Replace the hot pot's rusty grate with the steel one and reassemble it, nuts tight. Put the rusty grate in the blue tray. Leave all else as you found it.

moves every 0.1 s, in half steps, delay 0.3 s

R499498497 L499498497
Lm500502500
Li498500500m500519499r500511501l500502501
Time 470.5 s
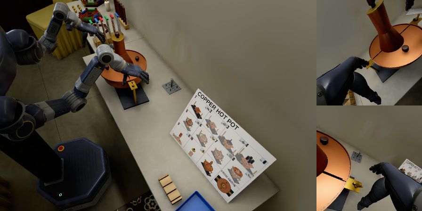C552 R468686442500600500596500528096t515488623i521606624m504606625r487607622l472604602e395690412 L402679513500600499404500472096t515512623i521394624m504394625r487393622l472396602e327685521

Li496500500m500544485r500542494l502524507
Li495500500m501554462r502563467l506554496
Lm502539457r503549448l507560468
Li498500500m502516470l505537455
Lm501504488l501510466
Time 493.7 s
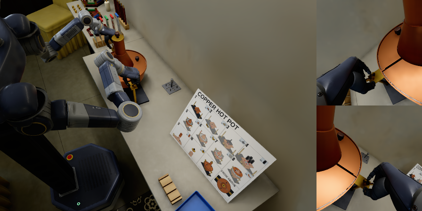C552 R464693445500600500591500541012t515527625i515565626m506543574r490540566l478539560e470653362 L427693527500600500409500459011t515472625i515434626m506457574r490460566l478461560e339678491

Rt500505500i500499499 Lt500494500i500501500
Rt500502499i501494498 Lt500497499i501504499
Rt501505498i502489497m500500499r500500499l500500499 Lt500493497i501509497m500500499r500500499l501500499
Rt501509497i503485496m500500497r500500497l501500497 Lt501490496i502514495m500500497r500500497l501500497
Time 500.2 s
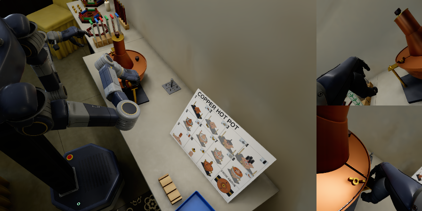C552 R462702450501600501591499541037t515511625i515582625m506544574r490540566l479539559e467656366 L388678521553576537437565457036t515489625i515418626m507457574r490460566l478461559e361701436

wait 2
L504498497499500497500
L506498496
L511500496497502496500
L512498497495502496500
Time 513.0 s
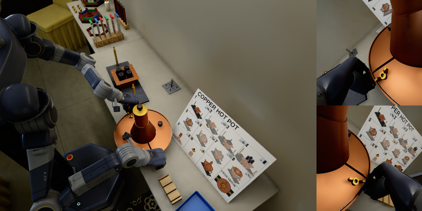C552 R496721347502600501591498541008t516530624i516561624m507545563r490543556l478541551e408677289 L463721420501600501409502459009t516472624i516440625m507455562r490457556l478458551e396683474

Re504500500 L497498501
Rt503520494
hold
hold
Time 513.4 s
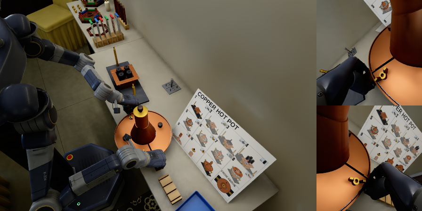C552 R496723347502600501591497541007t515531624i516561624m507545563r490543556l478541551e407678290 L463723420502600501409502459009t516472624i516440625m507455562r490457556l478458551e394683474

R497504501t501510498i501491498 L496504500t501490497i501510497
R497502501t499500500i500499500 Lt500501500i500501500
R496500500t500498500i500502500 Lt500502500i500498500
Rt500497500i500502500 Lt500503500i500498500
Rt500497500i500503500 Lt500503500i500497500
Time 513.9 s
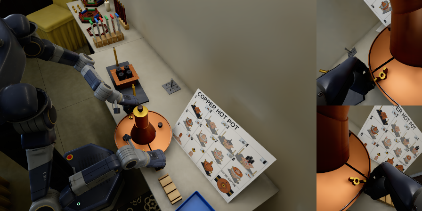C552 R496724347502600502591497541007t516531624i516561625m507545563r490543556l478541551e407678290 L463724420502600501409502459009t516472624i516440625m507455562r490457556l478458551e394683474

Rt500492500i500509500m500499503r500499502l500499501 L497498501t500507500i500490500m500500502r500501502l500501501
Rt500484500i500518500m500499507r500497503l501497503 Lt500513501i500483500m500501507r500502506l501502505
Rm500498507r500498506l501498505 L499494502t499509501i499486500m500501509r500502506l501501503
Rm500500506r500499504 L497482501i499493500m500501507r500503504l501501505
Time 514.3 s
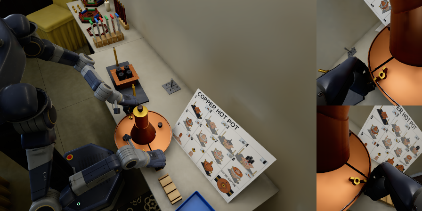C552 R496724347502600501591498541013t515527624i516565625m507545563r490543556l478541551e407678290 L463724420501600501409502459015t516476624i516436626m507455562r490457556l478458551e394684474

R497500501m500500505r500500503 L497468501m500500505r500500505l501501504
Rr500500502l500500502 L497456501
Ri499501501r500500502 L497444501r500499503l500500502
Rr500500502l500500502 L497428501l500500501
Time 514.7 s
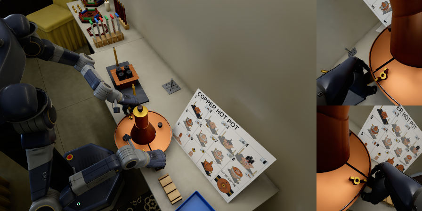C552 R495724347502600501591498541035t515512624i516581625m507543571r490540562l479539556e407678290 L463722420501600501409502459032t515486625i515421626m507457572r490461562l478460556e395683474

Rr500500502 L494414504e534472503
Rr500500502l501500502 L482412520500494500500e525472512
L468420538500490500500e509480518
Rl500500501 L452448559500486500500e480498528
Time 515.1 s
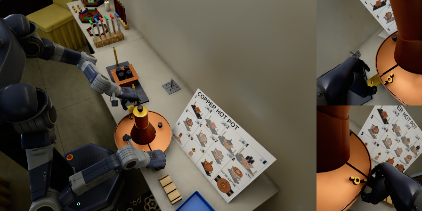C552 R495724347502600501591498541037t515511624i515583626m507543574r490540564l478539558e407678290 L463708420501600501409502459032t515486625i515421626m507456574r490460566l478460559e399681474

L439476575500480500500e452512535
L438494583499478502500e435518538
L444498588499478502500e427516536
L458500593499476502500e428512534
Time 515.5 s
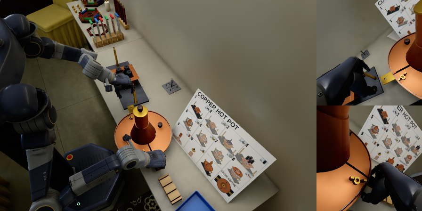C552 R495724347502600501591498541037t515511624i515583626m507543574r490540566l479539560e407678290 L455694430502600501413502452032t515486625i515421626m507456574r490460566l478461559e400677478

L475500597500476500500e432506530
L496500600502476501500e447498528
L512500599501478503500e465492523
L526498597499478502500e479488521
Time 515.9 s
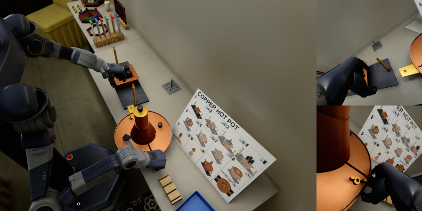C552 R495724347502600501591498541037t515511624i515583626m507543574r490540566l478539560e407678290 L445693449501600500422501437032t515486625i515421626m507456574r490460566l478461559e385680486

L533500593500478500500e490486517
L530512581501482498500e492490512
L524524565501486498500
L513530537
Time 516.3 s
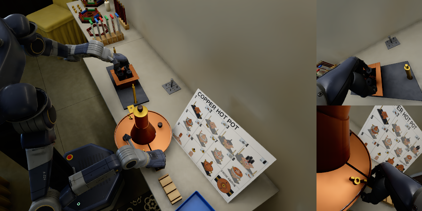C552 R495724347502600501591498541037t515511624i515583626m507543574r490540566l478539560e407678290 L449693471500600500434500424032t515486625i515421626m507456574r490460566l478461559e375679491

L505530513500496500500
L499520502
hold
hold
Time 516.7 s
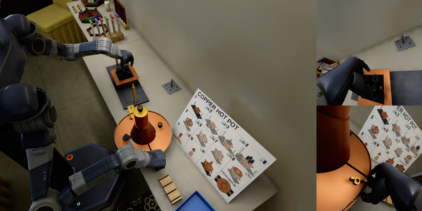C552 R495724347502600501591498541037t515511624i515583626m507543574r490540566l478539560e407678290 L453699483500600500441500419032t515486625i515421626m507456574r490460566l478461559e373679493

L498500499
hold
hold
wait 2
R497498501 L497498501
